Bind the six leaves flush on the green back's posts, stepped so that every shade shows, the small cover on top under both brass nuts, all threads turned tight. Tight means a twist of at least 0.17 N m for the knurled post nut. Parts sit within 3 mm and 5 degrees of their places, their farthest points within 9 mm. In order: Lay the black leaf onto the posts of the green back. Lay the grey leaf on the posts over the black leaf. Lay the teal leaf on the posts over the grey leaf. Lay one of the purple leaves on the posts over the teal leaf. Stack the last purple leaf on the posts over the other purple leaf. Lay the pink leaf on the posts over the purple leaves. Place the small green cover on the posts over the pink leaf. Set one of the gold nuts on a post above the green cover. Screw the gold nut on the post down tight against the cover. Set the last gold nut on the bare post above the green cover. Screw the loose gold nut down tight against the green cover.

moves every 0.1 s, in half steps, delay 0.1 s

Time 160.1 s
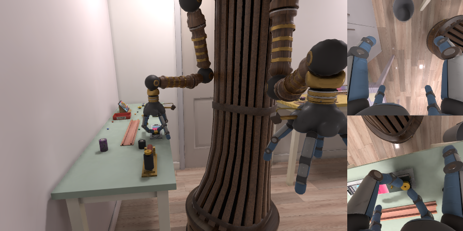C515 R475599531500600500429500430024t500478663i628500671m500522663r373500671e556528597 L591571372500600500427500568196t500610679i610500679m500390679r390500679e615532468

R501500501499430499500i514500490r485500490
R501500501500446500500i512500491r487500491
R501500501500470500500i508500494r491500493
R501500501500490500500i505500496
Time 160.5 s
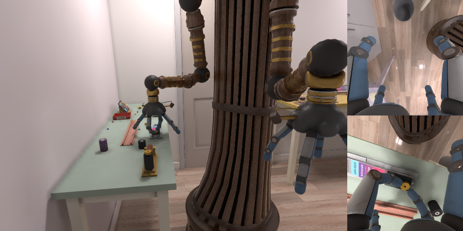C515 R475600531501600500463500407026t500477663i642500661m500522663r357500661e552527601 L591571372500600500427500568196t500610679i610500679m500390679r390500679e615532468

Rr498500498
Ri501500499
R500500503499504501500t500503500m500497500r499500499
R500500503499524501500t500505500m500495500
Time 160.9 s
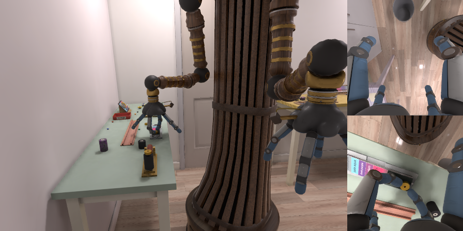C515 R475600531500600500464500407025t500478663i644500659m500522663r355500658e552527601 L591571372500600500427500568196t500610679i610500679m500390679r390500679e615532468

R501498501500548500500t500505500m500495500
R501498501500566500500t500501499m500499499
R501500501500578500500t500502498i500500499m500497497r503500503
R501500501500584500500i497500503r508500506
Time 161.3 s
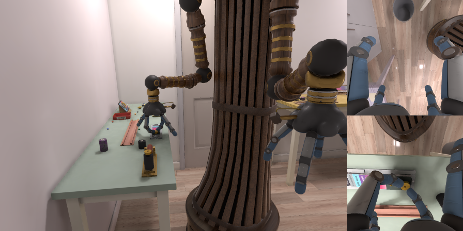C515 R475600531500600500425500434018t500481662i643500660m501519662r355500658e556527597 L591571372500600500427500568196t500610679i610500679m500390679r390500679e615532468

R501500501500584500500t500502499i495500504m499497498
R500500500500584500500i496500503m498496498r508500506
R499500501500582500500i496500503r508500505
R500500503500570500500i495500504r507500505
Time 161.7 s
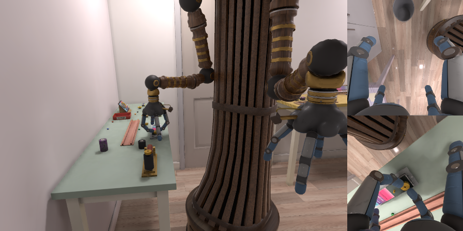C515 R475599531500600500400500494017t500481662i637500665m501518662r365500666e561528590 L591571372500600500427500568196t500610679i610500679m500390679r390500679e615532468

R501500501500554500500i495500504r507500505
R501500501500532500500i497500502r505500503
Ri501500499r504500503
hold
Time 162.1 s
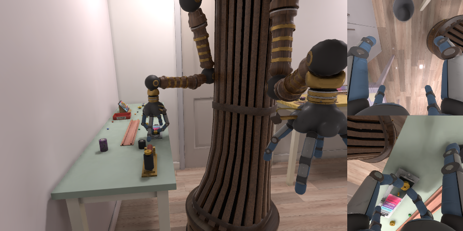C515 R475599531500600500402500520018t500481663i631500670m501518662r372500671e562528588 L591571372500600500427500568196t500610679i610500679m500390679r390500679e615532468

Ri504500497
R500500503500494500500i503500498m499498499
R500498503500474500500t500501500i501500499m500499500
R501498501500448500500t500499500i499500500m500501500r499500499
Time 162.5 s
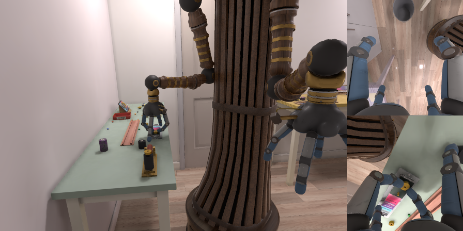C515 R475599531500600500401500516017t500481662i632500669m500518662r373500672e562528588 L591571372500600500427500568196t500610679i610500679m500390679r390500679e615532468

R501498501497424500500t500498500i499500501m501502500
R500498503499410499500t500497500i497500502m501503500
R500498503500406500500t500497500i503500498m500503500r495500497
R499500501500406500500i510500493r489500492
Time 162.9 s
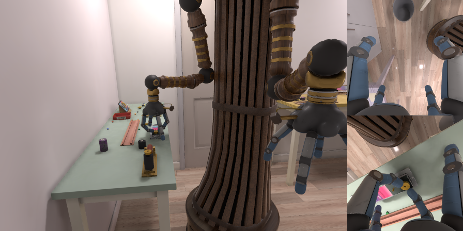C515 R475599531500600500414500448023t500479663i630500670m501521662r371500670e557528595 L591571372500600500427500568196t500610679i610500679m500390679r390500679e615532468

R500500500500406500500i512500491m499502500r486500490
R501500501500406500500i511500491r488500491
R501498501500406500500i507500494r492500494
R501498501500406500500
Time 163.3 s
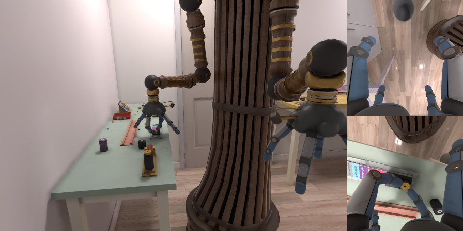C515 R475599531501600500471500404025t500478663i642500661m500523663r356500660e552527601 L591571372500600500427500568196t500610679i610500679m500390679r390500679e615532468

R501500501500406500500i504500496r498500498
R501500501500406500500i503500497e463492537
R500500503499406501500
R501500501499408501500i504500496
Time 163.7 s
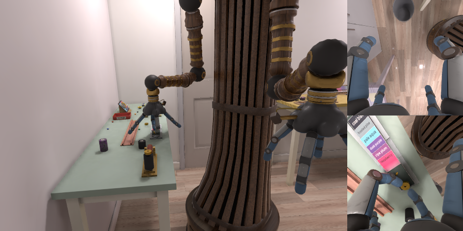C515 R475599531500600500543500410026t500478663i643500660m500523663r355500658e544525609 L591571372500600500427500568196t500610679i610500679m500390679r390500679e615532468

R501500501500420500500
R500498500500436500500
R501502501500464500500
R501504501
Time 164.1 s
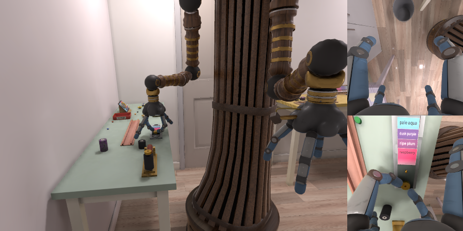C515 R475599531500600501580500440026t500478663i643500660m500523663r354500658e537524614 L591571372500600500427500568196t500610679i610500679m500390679r390500679e615532468

hold
R501500501
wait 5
R503498500
hold
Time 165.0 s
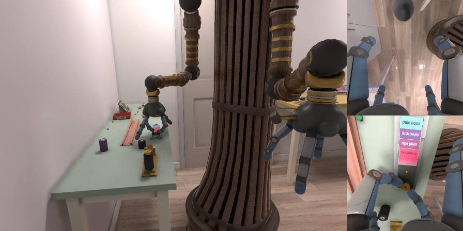C515 R475600531500600501580500440026t500478663i643500660m500523663r354500658e537524614 L591571372500600500427500568196t500610679i610500679m500390679r390500679e615532468

hold
hold
Rt500505500i503500497m500495500
hold
Rt500505500
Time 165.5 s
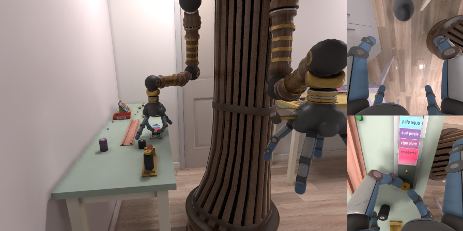C515 R475600531500600501580500440021t500480663i643500660m500521663r354500658e537524614 L591571372500600500427500568196t500610679i610500679m500390679r390500679e615532468

Rt500501500m500499500
R503500503t500503497i502500498m500495496r502500502
Rt500504497i501500499m500494496r504500504
Ri501500499r505500504
Ri501500499
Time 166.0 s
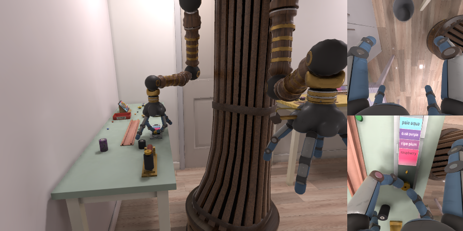C515 R475600531500600501580500440018t500482663i641500662m500519663r356500660e538524614 L591571372500600500427500568196t500610679i610500679m500390679r390500679e615532468

hold
Rr502500501
R501500501500504500500
R501500501500512500500
R501500501500518500500
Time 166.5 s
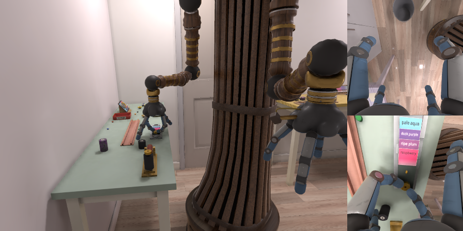C515 R475600531500600501579500439018t500482663i639500663m500519663r361500663e538524614 L591571372500600500427500568196t500610679i610500679m500390679r390500679e615532468

R501500501500520500500
R501500501500520500500
R501500501500520500500
R501500501500520500500
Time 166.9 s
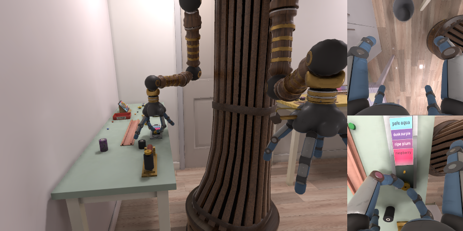C515 R475600531500600501568500427017t500482662i639500663m501519662r362500663e540525612 L591571372500600500427500568196t500610679i610500679m500390679r390500679e615532468

R500500500499520501500
R500500500499520501500
R501500501500520500500i502500498m497494497r500500501
R500500500500520500500
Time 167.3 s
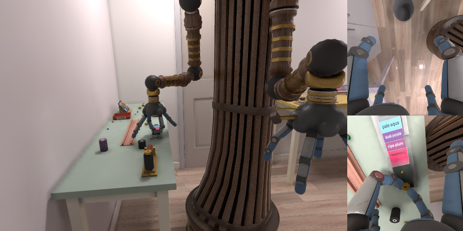C515 R475600531500600500556500417017t500482662i639500663m502519663r362500663e542525610 L591571372500600500427500568196t500610679i610500679m500390679r390500679e615532468

R500500500499520499500t500504498i502500498m497493496r502500502
R501500501500520500500t500505497i503500498m497492495
R501500501500520500500
R499500501500520500500t500506496i502500498m497490493r501500501
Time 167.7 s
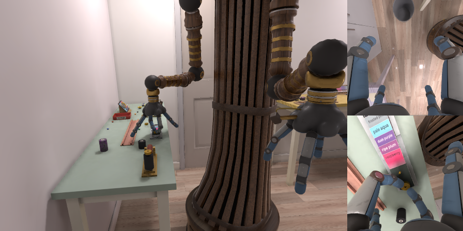C515 R475599531500600500542500409017t500482662i638500664m501518663r363500665e544525609 L591571372500600500427500568196t500610679i610500679m500390679r390500679e615532468

R499500501500520500500r502500501
R501500501500522500500t500507495i498500501m497489492
R501500501500522500500i496500503m497488492
R500500500500520500500t500508495i494500504m497487491r502500502
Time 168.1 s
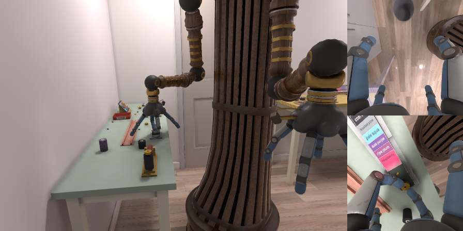C515 R475600531500600500527500404017t500482662i638500664m501518663r365500666e546526607 L591571372500600500427500568196t500610679i610500679m500390679r390500679e615532468

R500500500500520500500
R501500501499520501500t500509494i496500503m497486490r504500502
R499500501499520501500i497500502m497485489r500500499
R499502501500520500500t500510493m497484488r500500499
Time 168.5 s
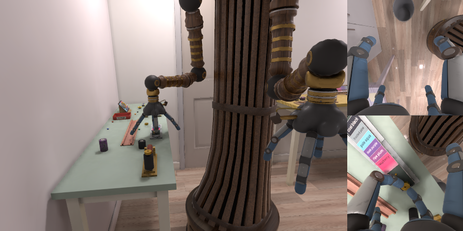C515 R475599531500600500512500401017t500482663i632500668m501519663r369500669e548526606 L591571372500600500427500568196t500610679i610500679m500390679r390500679e615532468

R499500501500520500500i497500501r502500501
R499500501500520500500t500511492i498500501m496483487r504500503
R499502501500520500500
R499502501500516500500i499500501m496481486r503500502
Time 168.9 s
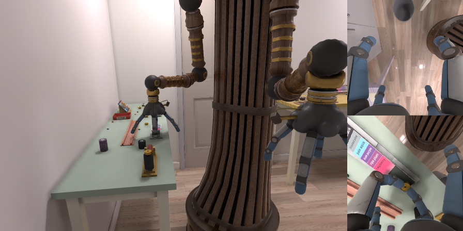C515 R475599531500600500497500400017t500482663i629500670m501519663r370500669e549527604 L591571372500600500427500568196t500610679i610500679m500390679r390500679e615532468

Rt500512491i498500501m496481485
Ri497500502m496480485r502500501
Rt500513491m496479484r502500501
hold
R499500501499516501500t500514489i498500501m496478482r503500502
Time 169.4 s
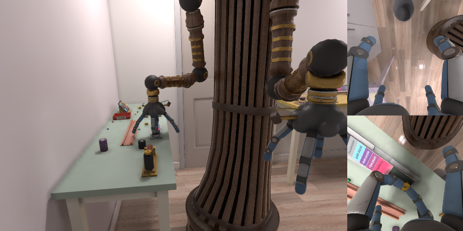C515 R475599531500600501492501400017t500482663i626500672m501518663r373500671e549527603 L591571372500600500427500568196t500610679i610500679m500390679r390500679e615532468

R499502501499542501500
R499502501500544500500t500515489i497500501m496477481r503500502
R499500501500522500500t500515488i498500501m496476480
hold
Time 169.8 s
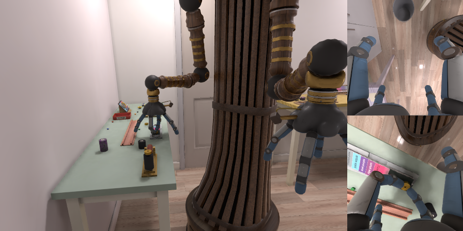C515 R475599531500600500469500405016t500482663i623500673m501518663r376500673e552527601 L591571372500600500427500568196t500610679i610500679m500390679r390500679e615532468

Rt501516487i498500501m496475478r502500501
hold
R497502503500516500500t501517486i497500502m496474477r503500501
R499502504500542500500
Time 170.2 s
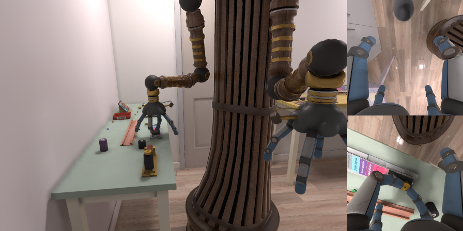C515 R475599531500600500464500407016t500482663i621500674m501518663r379500674e552527601 L591571372500600500427500568196t500610679i610500679m500390679r390500679e615532468

R499500504500544500500t501518486i497500502m496472476r503500501
R499500504500524500500
Rt501519485i498500501m496471474r502500501
hold
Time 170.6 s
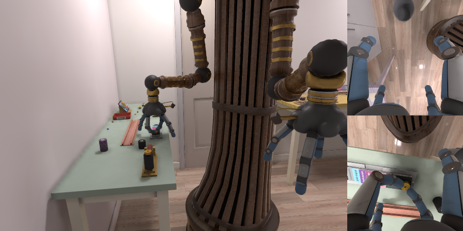C515 R475599531500600500446501416016t500483663i619500676m501519663r381500675e554527599 L591572372500600500427500568196t500610679i610500679m500390679r390500679e615532468

Rt501519484i498500501m496470473r502500501
R499502501499514501500
R500502503499540501500
R499502504500544500500
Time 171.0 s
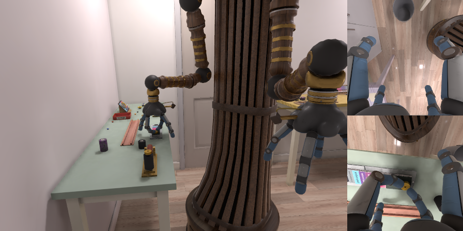C515 R475599531500600500435500424016t500483663i617500677m501519663r383500676e555527598 L591571372500600500427500568196t500610679i610500679m500390679r390500679e615532468

R499502504500524500500
Rt501519484i498500500m495470472r502500501
hold
hold
R499502504500516500500
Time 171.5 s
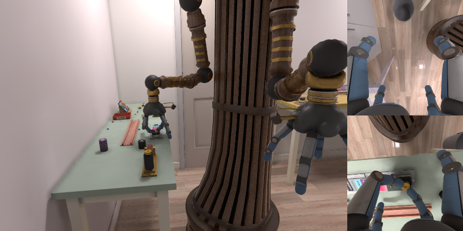C515 R475599531500600500428500431016t500483663i615500677m501519663r384500677e556527597 L591571372500600500427500568196t500610679i610500679m500390679r390500679e615532468

R499502504500530500500
R499502504500522500500
hold
hold
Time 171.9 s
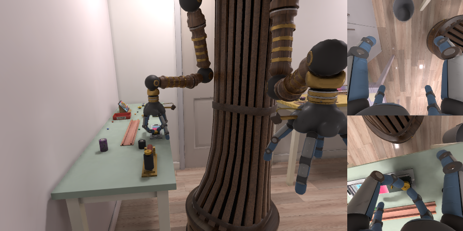C515 R475599531500600500419500441016t500483663i615500677m501519663r385500677e557527596 L591572372500600500427500568196t500610679i610500679m500390679r390500679e615532468

R499502504500516500500
R499502504500526500500
R499502504500520500500
hold
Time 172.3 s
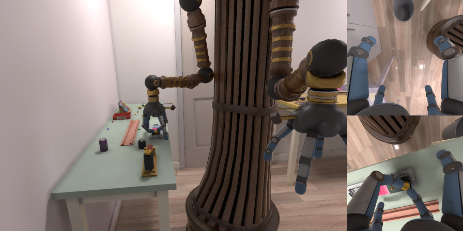C515 R475599531500600500413500451016t500483663i615500677m501519663r385500677e558528595 L591571372500600500427500568196t500610679i610500679m500390679r390500679e615532468

hold
R499502504500514500500
R499502504500526500500
R499502504500520500500
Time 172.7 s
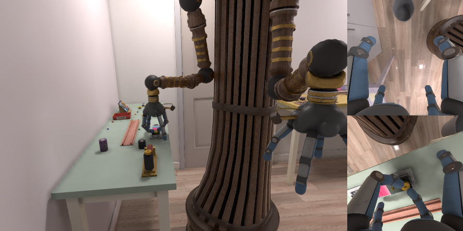C515 R475599531500600500411500455016t500483663i615500677m501519663r385500677e558528594 L591571372500600500427500568196t500610679i610500679m500390679r390500679e615532468

hold
hold
Rt501515488m497476480
Rt500505496m498491494
Rt500499500m500501500
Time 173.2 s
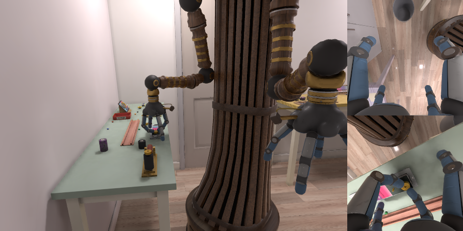C515 R475599531500600500407500462016t500483663i615500677m502518663r385500677e558528593 L591571372500600500427500568196t500610679i610500679m500390679r390500679e615532468

Rt500498500
Rt500498500m500503500
Rt500497500m500503500
Rt500496500i502500499m500504500r498500499
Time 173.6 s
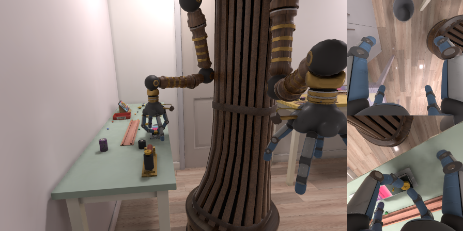C515 R475600531500600500407500463020t500481663i615500677m502520663r385500677e558528593 L591571372500600500427500568196t500610679i610500679m500390679r390500679e615532468

Ri507500497m499503500r493500497
Ri515500492r482500490
R501498501i522500487m499500500r480500488
Ri520500488m499500500r482500488
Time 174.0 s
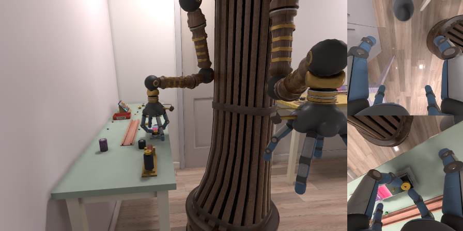C515 R475600531500600500407500463027t500477663i625500672m501523663r373500671e559528593 L591571372500600500427500568196t500610679i610500679m500390679r390500679e615532468

Ri515500490r487500491
Ri508500494r491500493
R500498503t500498500i504500496m500502500
R499490507500494500500r498500498
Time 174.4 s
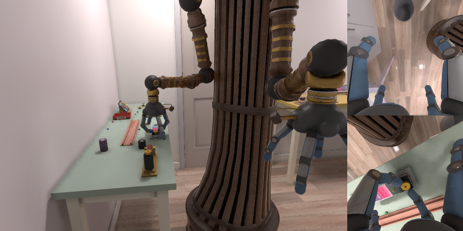C515 R475600531500600500407500463027t500477663i644500659m500523663r356500660e559528593 L591571372500600500427500568196t500610679i610500679m500390679r390500679e615532468

R496480513500484500500i502500498r496500496
R493474524500468500500i505500496
R488472537500456500500i505500496
R486480545500446500500i503500497
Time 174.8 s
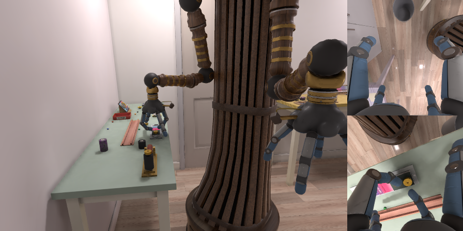C515 R474595535500600500415500447030t500475663i645500659m500525663r357500661e558527596 L591571372500600500427500568196t500610679i610500679m500390679r390500679e615532468

R484494552500438500500r497500497
R483500554500436500500i501500499
R481500555500436500500i503500497
R483500554500436500500r497500497
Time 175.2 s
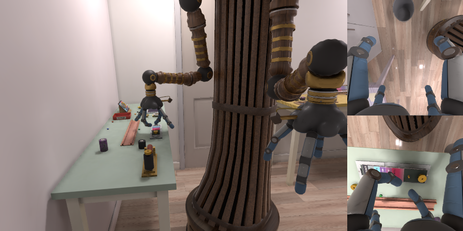C515 R470593546500600500449500414030t500475663i644500660m500525663r358500661e556525604 L591571372500600500427500568196t500610679i610500679m500390679r390500679e615532468

R483500554500436500500
R483498554501436501500
R483498554501436501500r497500497
R484500552500436500500
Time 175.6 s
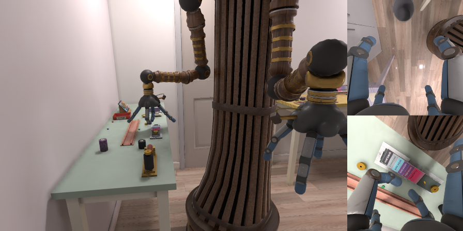C515 R466593558501600500497500400030t500475663i644500660m500525663r359500662e553522614 L591571372500600500427500568196t500610679i610500679m500390679r390500679e615532468

R483500554500438500500r497500497e477476559
R483500554499438501500r494500495
R483500554499436501500
R483498554500436500500r495500496
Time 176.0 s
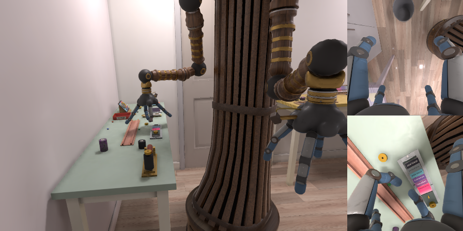C515 R462593570501600500545500411030t500475663i644500660m500525663r359500662e548515628 L591571372500600500427500568196t500610679i610500679m500390679r390500679e615532468

R484498552500436500500r497500497
R484500552499436501500
R484504552499438501500
R486514548499444501500
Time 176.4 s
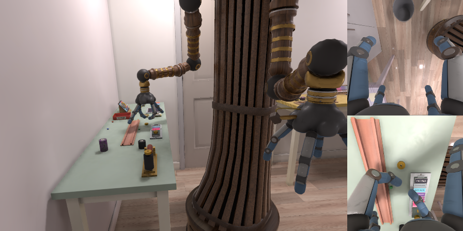C515 R457594581501600500583499444030t500475663i644500660m500525663r355500658e539505642 L591571372500600500427500568196t500610679i610500679m500390679r390500679e615532468

R488524540499452501500
R493532530501466501500
R497534517501480501500
R500528506499492501500
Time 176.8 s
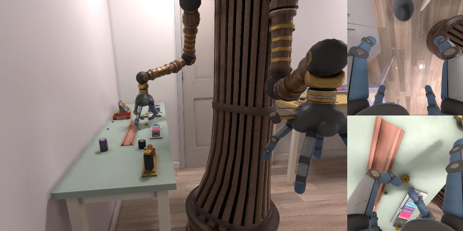C515 R455600589501600501596500473030t500475663i644500660m500525663r354500657e533499649 L591571372500600500427500568196t500610679i610500679m500390679r390500679e615532468

R503516503
R504506501
hold
hold
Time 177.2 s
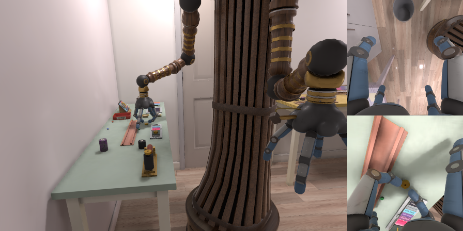C515 R455603590500600500597500475030t500475663i644500660m500525663r354500657e534500649 L591571372500600500427500568196t500610679i610500679m500390679r390500679e615532468

hold
hold
R500508500t500502500i502500498m500497500
R501518501t500505500m500495500
R503518500
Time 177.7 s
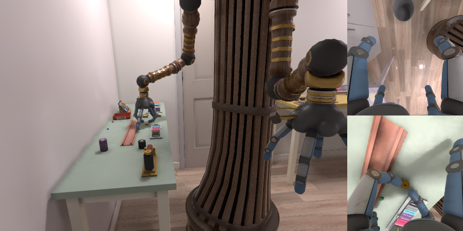C515 R454605590500600500597500475028t500476663i643500660m500524663r354500657e533500648 L591571372500600500427500568196t500610679i610500679m500390679r390500679e615532468

R503514500t500505500i503500497m500495500
Rt500505500m500495500
R501502501t500500499m500498498r501500501
Rt500501498i500500499m500496496r506500505
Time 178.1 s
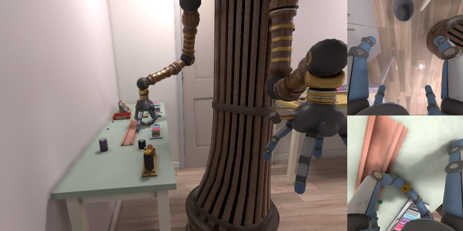C515 R455607589500600500597500475019t500481663i642500661m500520664r354500657e533501647 L591571372500600500427500568196t500610679i610500679m500390679r390500679e615532468

R501500501i497500502r508500506
Rt500503499i496500503m500496498r508500506
Ri498500501r508500506
hold
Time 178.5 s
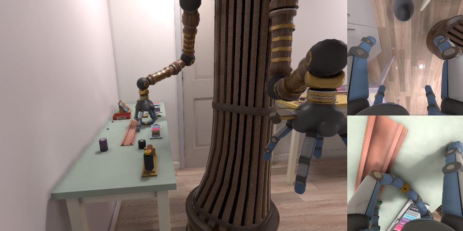C515 R455607590500600500597500475019t500481662i636500666m500519662r362500664e533501647 L591571372500600500427500568196t500610679i610500679m500390679r390500679e615532468

R501490499r507500505e504502499
R501478499500498500500i501500499r507500505e504498501
R506460492500494500500
R511444480500486500500i505500496
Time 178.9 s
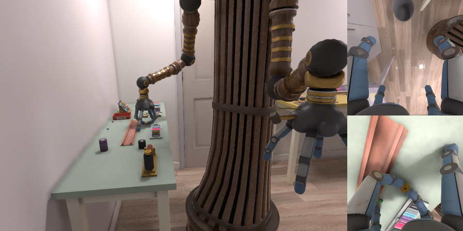C515 R455604589500600501597500476019t500481663i631500670m500520663r369500669e534500648 L591571372500600500427500568196t500610679i610500679m500390679r390500679e615532468

R520442461500472500500i506500496
R526452441500460500500m500497499r499500499
R530470425500452500500
R534488415499446499500t500502499i504500497
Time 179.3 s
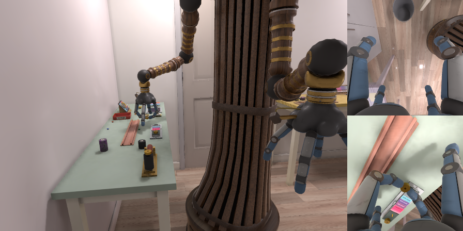C515 R459593579500600501600500500020t500481663i634500667m500520663r370500670e526496652 L591571372500600500427500568196t500610679i610500679m500390679r390500679e615532468

R537496415499442499500e436504490
R539498414499440499500
R539498414500442500500
R537500415500444500500
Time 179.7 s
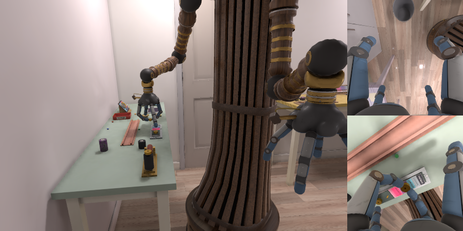C515 R467592559500600501590500544020t500481663i637500665m500520663r370500669e510497648 L591571372500600500427500568196t500610679i610500679m500390679r390500679e615532468

R533504422497448500500
R530510434497456500500
R521518453499470499500
R513522473499482499500
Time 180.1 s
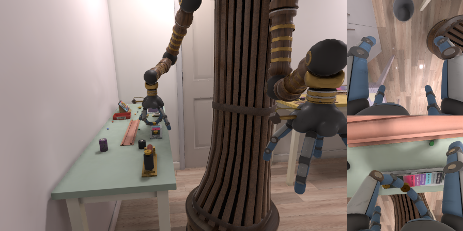C515 R474594543500600500567500574020t500481663i637500665m500520663r369500669e497500641 L591571372500600500427500568196t500610679i610500679m500390679r390500679e615533468

R507520490e499510487
R503512497e507508493
R501504501499500501500
hold
